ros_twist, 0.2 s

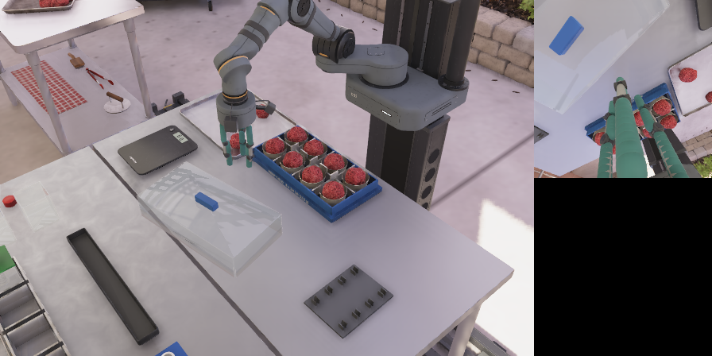R 588 -38 144, -1 -3 -100, 19 -98 3, 48. Base. Camera 1223 944 1092, -44 -60 -66, -78 62 -5

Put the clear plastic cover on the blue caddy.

twist: {linear: {x: 0.179, y: 0.044, z: 0.002}, angular: {x: -0.02, y: -0.02, z: 0.70}}
gripper: {position: 0.048}
cmd_vel: {linear: {x: 0.000, y: 0.000}, angular: {z: 0.00}}
